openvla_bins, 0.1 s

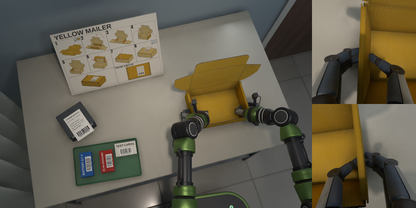R 381 14 1393, -10 -21 97, 99 -15 7, 6, tips 0 -14 145, 12 8 145, -12 9 146. L 155 38 1373, -8 -21 97, 99 -15 4, 17, tips 0 18 143, 12 -17 145, -12 -16 145. Base. Camera 2144, 1 -33 -94

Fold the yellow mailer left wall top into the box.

128 128 128 128 128 128 0 128 128 128 128 128 128 128 128 128 127 128 127 129 132 127 4 128 128 128 128 128 128 128 128 128 128 128 128
